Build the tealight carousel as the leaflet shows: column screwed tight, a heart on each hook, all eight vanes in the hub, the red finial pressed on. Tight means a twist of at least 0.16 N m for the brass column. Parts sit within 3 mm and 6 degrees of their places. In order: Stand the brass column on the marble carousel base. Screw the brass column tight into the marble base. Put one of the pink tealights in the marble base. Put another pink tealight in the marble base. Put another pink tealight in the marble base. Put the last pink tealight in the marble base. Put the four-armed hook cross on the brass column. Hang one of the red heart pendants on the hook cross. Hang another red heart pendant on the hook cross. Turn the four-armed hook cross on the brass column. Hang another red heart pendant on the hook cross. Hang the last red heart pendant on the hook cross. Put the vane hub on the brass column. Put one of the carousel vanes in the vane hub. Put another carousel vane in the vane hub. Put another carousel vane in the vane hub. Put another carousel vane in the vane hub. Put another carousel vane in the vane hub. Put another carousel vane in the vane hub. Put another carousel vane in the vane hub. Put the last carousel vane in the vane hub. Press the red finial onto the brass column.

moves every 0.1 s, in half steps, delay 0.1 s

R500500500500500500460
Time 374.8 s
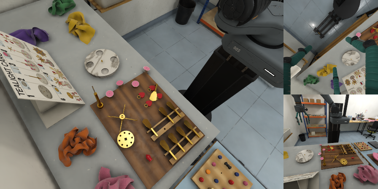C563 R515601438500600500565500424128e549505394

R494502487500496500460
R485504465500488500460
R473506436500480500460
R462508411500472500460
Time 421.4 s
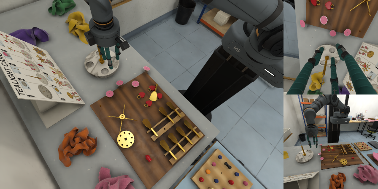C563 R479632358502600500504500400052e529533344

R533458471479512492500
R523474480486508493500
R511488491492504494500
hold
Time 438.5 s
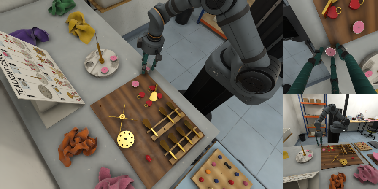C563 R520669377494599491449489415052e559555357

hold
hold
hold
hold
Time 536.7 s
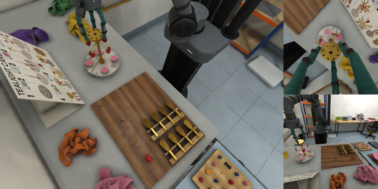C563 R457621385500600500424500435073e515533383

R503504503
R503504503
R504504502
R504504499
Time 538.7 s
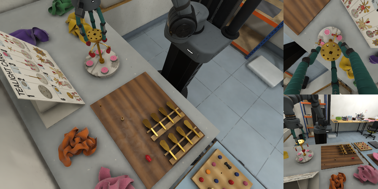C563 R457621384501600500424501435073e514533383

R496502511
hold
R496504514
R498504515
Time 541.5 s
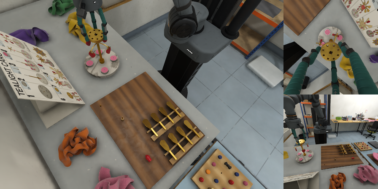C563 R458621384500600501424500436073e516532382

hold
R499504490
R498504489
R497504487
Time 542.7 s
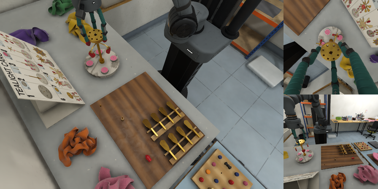C563 R458621383501600502423502436073e515533382

R499500496
R499500496496498501500
R499502496
R498504494
R498508494
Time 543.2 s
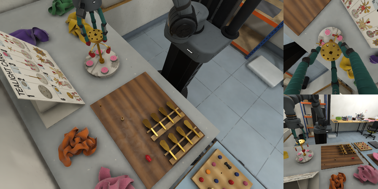C563 R458621383500600500424500435073e515533382

R499500496
hold
hold
hold
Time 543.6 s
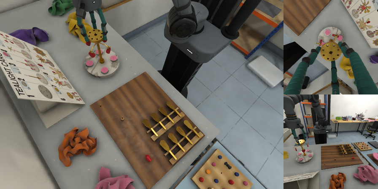C563 R458621383500600500424500435073e516533382

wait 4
R499502498
R499506498
R497510497
R499500498
hold
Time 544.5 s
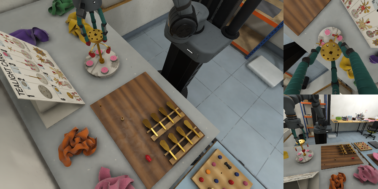C563 R458621383500600500424500435073e515532382

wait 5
R499502498
hold
R497504497
hold
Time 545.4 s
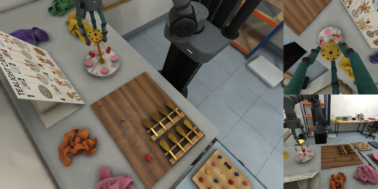C563 R458621383500600500424500435073e515532382

R499504498
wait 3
R500504497
hold
R499504496
hold
R496504495
hold
R495504497
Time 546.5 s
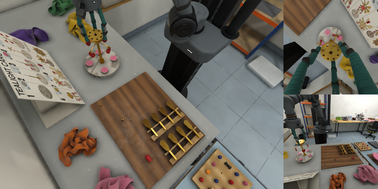C563 R458621383500600500424501435073e515533382

R496504498
R494504500
hold
R497504500
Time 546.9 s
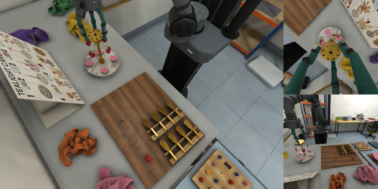C563 R458621384501600500424500435073e515533382

R501504502
hold
R503504500
R504504499
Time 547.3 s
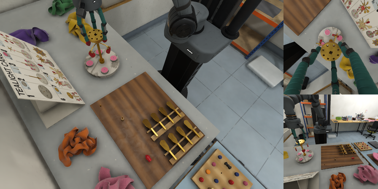C563 R458621384500600500424500435073e516532382

hold
R504504499
R506504498
R505504496
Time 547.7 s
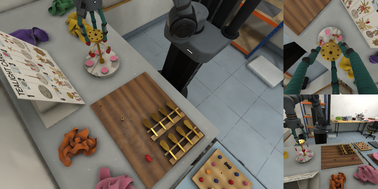C563 R458621384499600500424500435073e516532382

R503504495
R505504493
R503504492
R501504492
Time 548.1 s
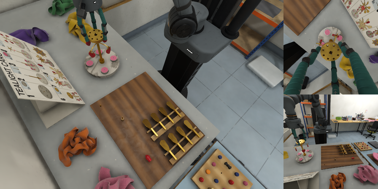C563 R458621383500600501424500435073e516532382

hold
R499506490
R498504489
R495504491
hold
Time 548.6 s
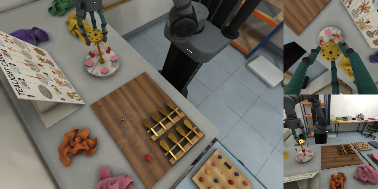C563 R458621383500600501424501435073e515533382

R497506497
R499504498
R499504498
R499504498
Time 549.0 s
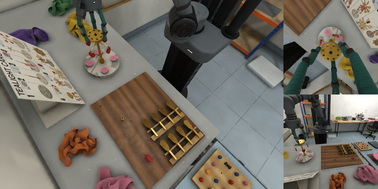C563 R458621383500600500424500435073e515533382

R500504500
R501504502
hold
R501504502
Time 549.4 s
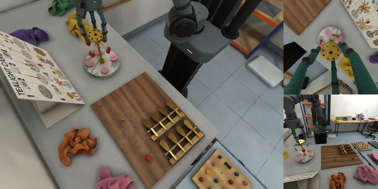C563 R458621384500600500424500435073e516532382

hold
R500504503
R500504506
hold
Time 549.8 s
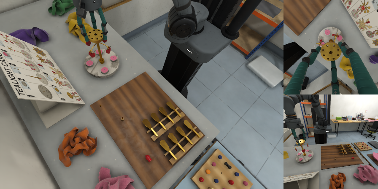C563 R458621384500600500424500435073e516532382

R501504504
R502504506
R502504506
R502504506
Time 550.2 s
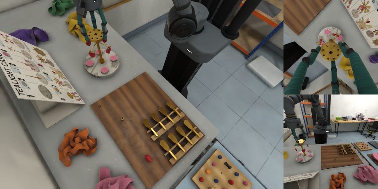C563 R458621384500600500424500435073e516532383

R504504505
R506504500
R506504500
R507504502
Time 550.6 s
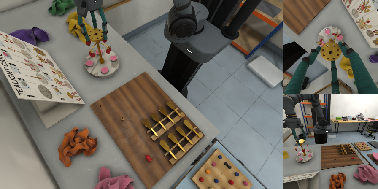C563 R459621385500600500424499435073e517532383

R506504500
R507504499
R509504498
R510506496
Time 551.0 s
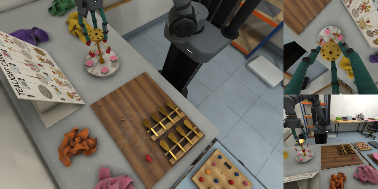C563 R459621385499600500424499435073e517532383

R510504494
R512504492
R513506491
R509506489
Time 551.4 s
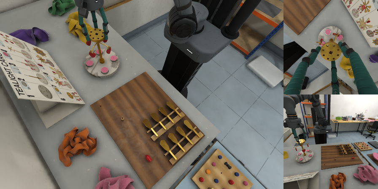C563 R459621384499600500424499435073e518532382

R508506488
R505506490
hold
hold
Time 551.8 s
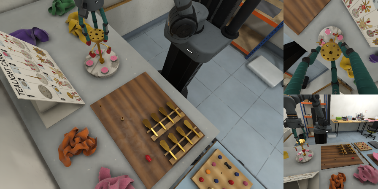C563 R459621384499600501424500435073e518532382

R508504491
hold
R506504492
R505500493
R502498496
R502500499499502498500
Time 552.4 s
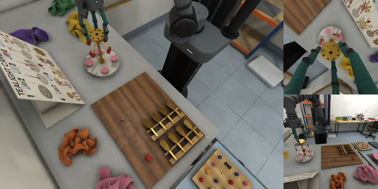C563 R459621384499600500424500435073e518532382

R503502500
R507504499
R507506499
R506504498
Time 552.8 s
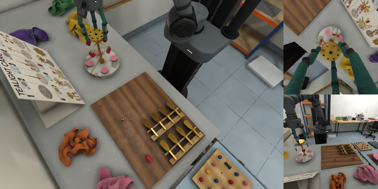C563 R458621384499600500424499436073e517532382

R506506498
R503506497
hold
R502504499
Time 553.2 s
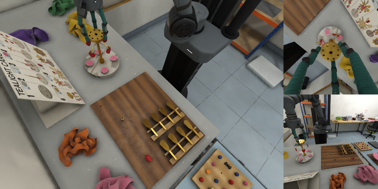C563 R458621384499600500423500436073e517532382

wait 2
R502506499
hold
R505504496
R506504495
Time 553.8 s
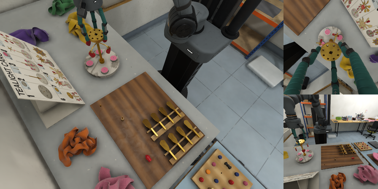C563 R458621384499600500423500436073e516532382

R506504492
hold
R506504489
R507506486
hold
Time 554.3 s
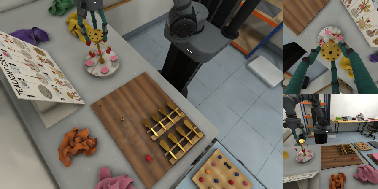C563 R458621384499600501423500436073e517532382

R505504488
R503504492
R502506496
R503504497
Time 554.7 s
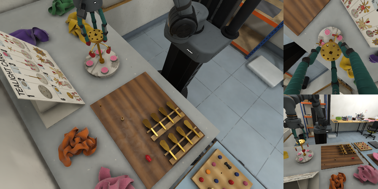C563 R458621383499600501423500436073e517532382

R502504499
hold
R501504502
R501504502500498500500
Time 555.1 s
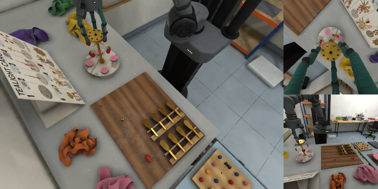C563 R458621383500600500424500436073e516532382

hold
R500504500
R497504500
R496504501
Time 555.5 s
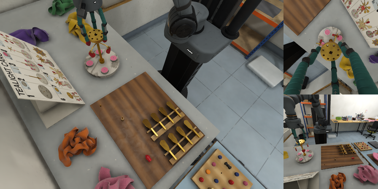C563 R458621384499600500424500435073e516532382

hold
R497504503
R493504504
hold
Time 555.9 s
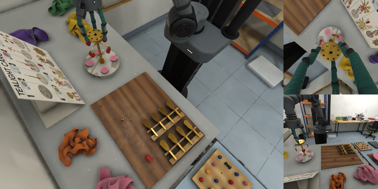C563 R458621384500600500424500435073e516532382

R497504505
hold
R498504504
R500504506
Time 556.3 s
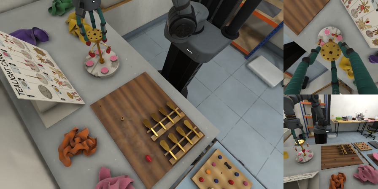C563 R457621384500600500424500435073e515532383

R499504508
hold
R501504510500502500500
R502504511
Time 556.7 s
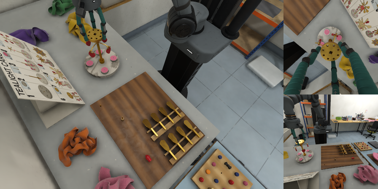C563 R457621384500600500424499435073e515532383

R503504516
R503504516
R505504514
R504504510
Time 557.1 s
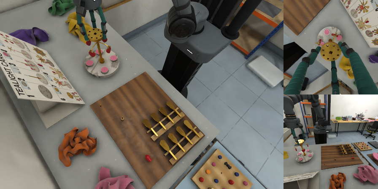C563 R457621385499600499424498435073e516532383

R500504503
R500504500
hold
hold
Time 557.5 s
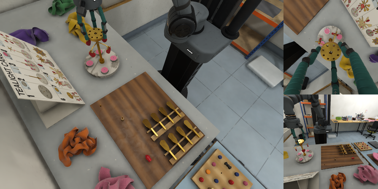C563 R458621386499600500424499435073e516532383

R499504498
R502504499
R501504502
R504504502
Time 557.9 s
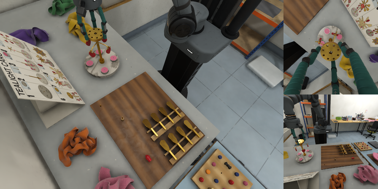C563 R458621386499600500424500435073e516532383

hold
R504504502
R507504502
R510504502
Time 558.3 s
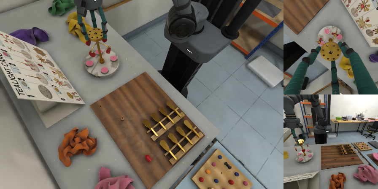C563 R458621386499600500424499435073e516532383

R510504502
R510504502
hold
R511504504
